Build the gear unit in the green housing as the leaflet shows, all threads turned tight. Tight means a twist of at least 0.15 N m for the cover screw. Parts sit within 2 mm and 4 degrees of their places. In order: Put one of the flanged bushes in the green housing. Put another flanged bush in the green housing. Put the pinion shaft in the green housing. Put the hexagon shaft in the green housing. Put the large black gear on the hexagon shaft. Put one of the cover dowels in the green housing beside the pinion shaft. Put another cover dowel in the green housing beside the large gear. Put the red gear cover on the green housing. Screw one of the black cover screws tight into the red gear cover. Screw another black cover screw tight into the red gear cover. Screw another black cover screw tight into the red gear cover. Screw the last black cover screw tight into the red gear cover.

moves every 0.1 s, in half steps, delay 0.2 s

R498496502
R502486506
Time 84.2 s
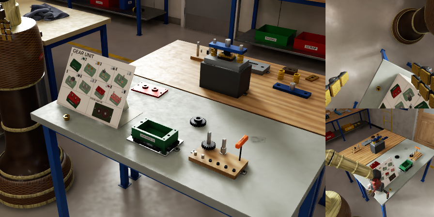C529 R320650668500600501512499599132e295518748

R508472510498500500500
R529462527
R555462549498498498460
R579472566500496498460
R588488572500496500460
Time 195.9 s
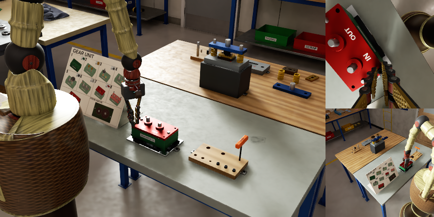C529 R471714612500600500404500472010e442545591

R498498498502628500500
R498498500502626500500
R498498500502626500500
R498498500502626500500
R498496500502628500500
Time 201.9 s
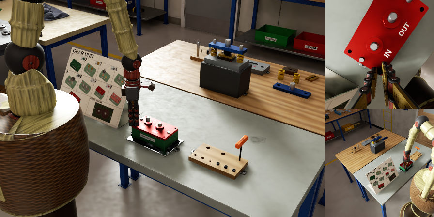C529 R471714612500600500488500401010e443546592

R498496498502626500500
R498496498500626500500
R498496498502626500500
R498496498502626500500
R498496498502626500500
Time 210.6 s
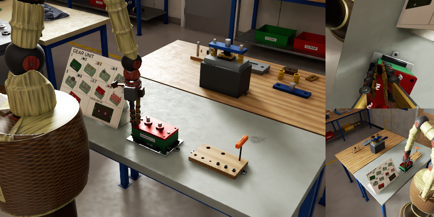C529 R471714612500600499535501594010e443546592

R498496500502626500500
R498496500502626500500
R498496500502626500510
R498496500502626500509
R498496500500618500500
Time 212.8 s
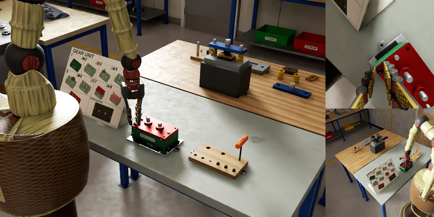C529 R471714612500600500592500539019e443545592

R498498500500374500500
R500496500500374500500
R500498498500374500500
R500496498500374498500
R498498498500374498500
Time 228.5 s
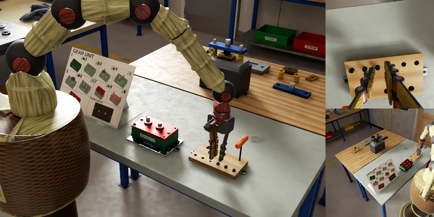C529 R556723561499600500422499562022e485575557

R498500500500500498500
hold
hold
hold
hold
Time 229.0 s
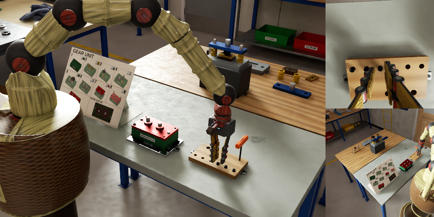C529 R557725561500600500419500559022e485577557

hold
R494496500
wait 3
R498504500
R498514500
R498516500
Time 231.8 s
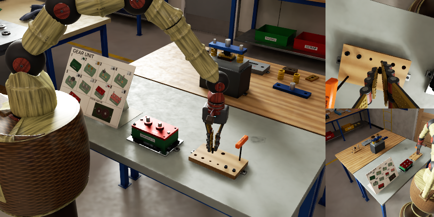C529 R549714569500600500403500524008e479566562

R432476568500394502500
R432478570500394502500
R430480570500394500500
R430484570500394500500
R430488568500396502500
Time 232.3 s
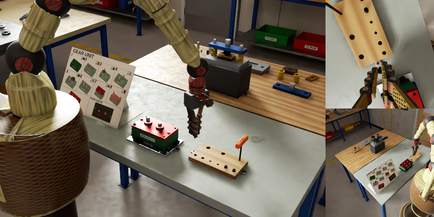C529 R533709586500600499422500437008e469556572

R439494563500406502500
R449502551502420502500
R463510535502444502500
R478512519502466500500
R488508510502484500500
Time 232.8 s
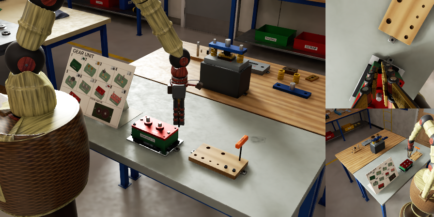C529 R518707603500600499495499400008e461551581

R494506504
hold
hold
hold
hold
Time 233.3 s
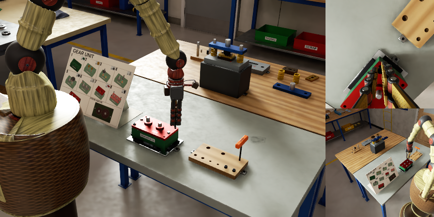C529 R515710605500600500511500401008e461552583

hold
R498498502
R498500502
R498504502
R498510500
R496512500
R496508500
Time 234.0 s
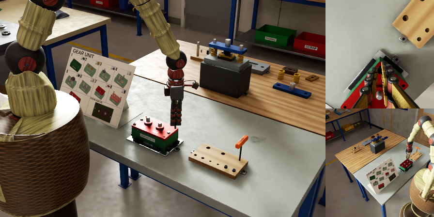C529 R515711606500600500511500401008e462553583

R498502500
hold
hold
R498498502500500500500
hold
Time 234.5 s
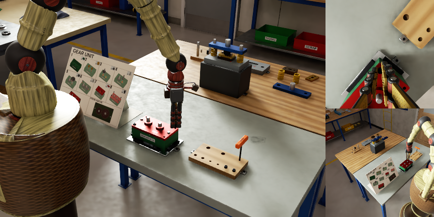C529 R515713606500600500511500401008e463555584

hold
hold
R496496500502548500500
R498498500502598500500
R498498500502626500500
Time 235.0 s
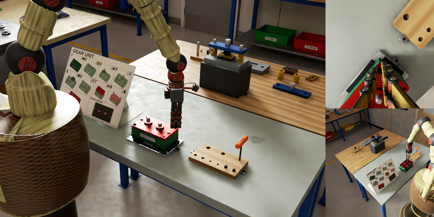C529 R515713606500600499511499401008e463555584

R496498500500626500500
R496498500500626500500
R496498500502628500500
R496498500502628500500
R496496500502628500500
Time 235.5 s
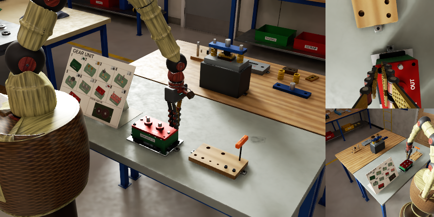C529 R515713605500600499425500434008e463555584

R496496500502626500500
R496498500502626500500
R496496502502628500500
R496496502502628500500
R496496502502628500500
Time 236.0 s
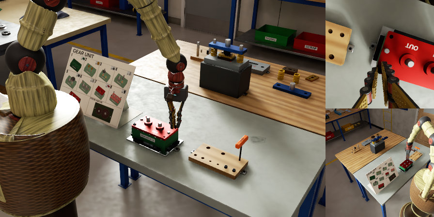C529 R515713605500600500407500538008e463555584

R496496502502626500500
R496496502502626500500
R496496502502628500500
R496496502502628500500
R496496502502628500500
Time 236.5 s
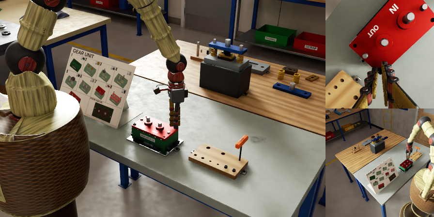C529 R515713605500600499492501600008e463555584

R496496502502626498500
R496496502502626498500
R498496502502628498500
R498496502502628500500
R498496502502628500500
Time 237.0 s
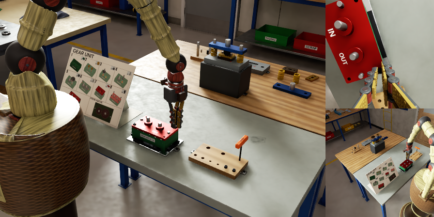C529 R515713605500600499585500553008e463555584

R498496502502626500511
R498496502502626498500
R498496502502620498500
R498496502502578500500
R498498500502532500500
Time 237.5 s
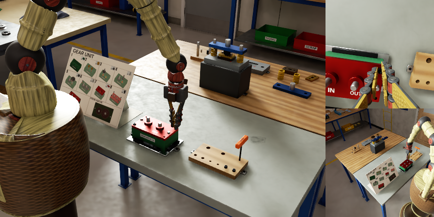C529 R515714605500600499585500448009e463555584

R498498498500506500500
R496496498
hold
hold
hold
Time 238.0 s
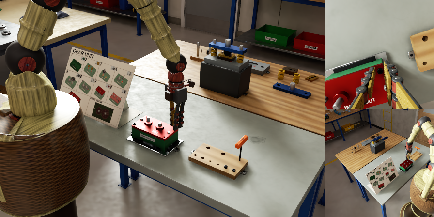C529 R515714606500600500562500421019e463555584

R498494500500450500500
R498492500500402500500
R498492500500376498500
R496496498500376498500
R496496498500374500500
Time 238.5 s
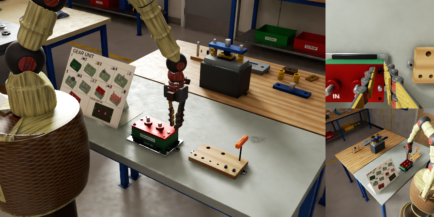C529 R515713606500600500589500454019e463555584

R496496498498374500500
R498496500498374500500
R496498500500374500500
R498496500500374500500
R498496498500374500500
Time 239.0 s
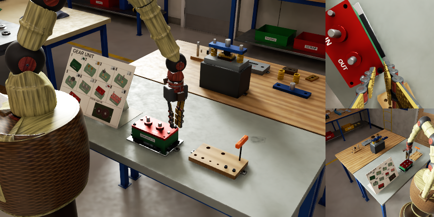C529 R515713605500600500582500558019e462554584

R498496500500374498500
R498496500500374500500
R498496500498374500500
R498496500498374498500
R496498500500374498500
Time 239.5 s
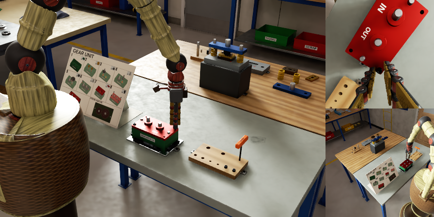C529 R515713605499600500487500599019e463554583

R496496500500374500500
R498496500498374500500
R498496500498374500500
R498498500500374500500
R498496500500374500500
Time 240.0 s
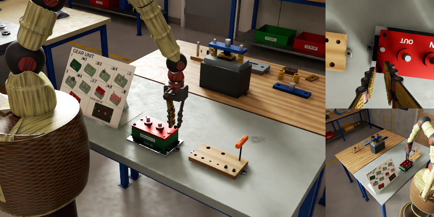C529 R515713606500600500406500533019e463555583

R498496500500374498500
R496496500500374498500
R496502500500374500500
R496504500498374500481
R496504500498374498500
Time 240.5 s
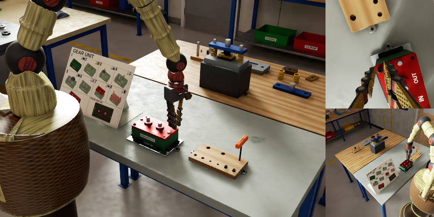C529 R515713606500600500427500432019e463555583

R496500500500382498500
R496496500500422500500
R498494500500468500500
R498496500
hold
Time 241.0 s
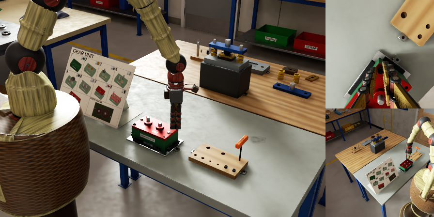C529 R515714606500600500507500400012e463555584

hold
hold
hold
R498496500502548500500
R498496500502598500500
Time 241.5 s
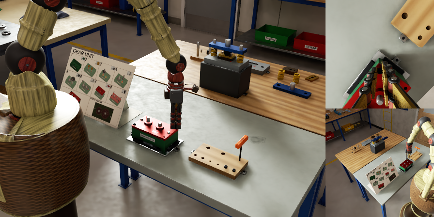C529 R515714606500600500507500400010e463555584

R498496500500624500500
R498496500500626500500
R498496500500626500500
R496496500502626500500
R496496500502626500500
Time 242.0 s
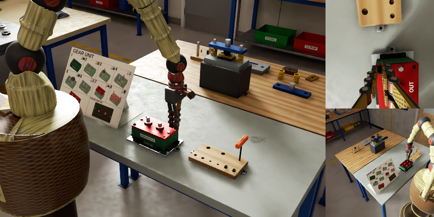C529 R515714605500600500429500429009e463555584

R496496500502626500500
R496496500500626500500
R496496500500626500500
R496496500502626500500
R496496500502626500500
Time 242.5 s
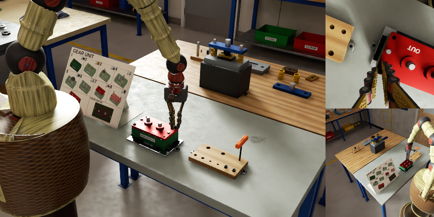C529 R515714605500600499405500530009e463555584

R496496502502626500500
R496496502502626500500
R496498502502626500500
R496498502502626500500
R496496502502626500500
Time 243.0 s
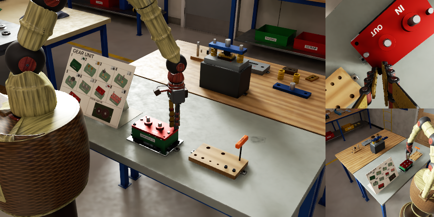C529 R515714605500600500483500599009e463555584

R496496502502626500500
R496496502502626500500
R496496502502626500500
R496496502502626498500
R496496502502626498500
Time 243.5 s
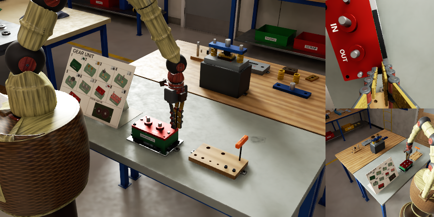C529 R515714605500600499580501561009e463555584

R498496502502626500500
R498498502502626500510
R498498502502626500500
R498496502502618498500
R498496502502578500500
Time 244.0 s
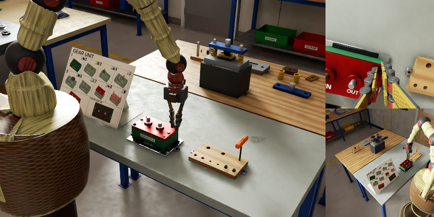C529 R515714605500600500590500457009e463556584

hold
R496500500500506500500
R496498498
R496496498
hold
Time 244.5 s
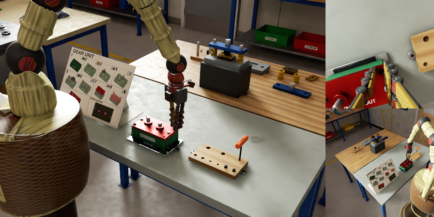C529 R515714606500600500562500422019e463556584

hold
hold
R498494500500452500500
R498492500500402500500
R496492500500376498500
R496494498500374498500
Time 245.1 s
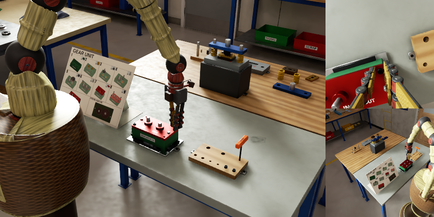C529 R515714606500600500570500428019e463555584

R496496498498374500500
R498496498498374500500
R498498500500374500500
R498496500500374500500
R498496500500374500500
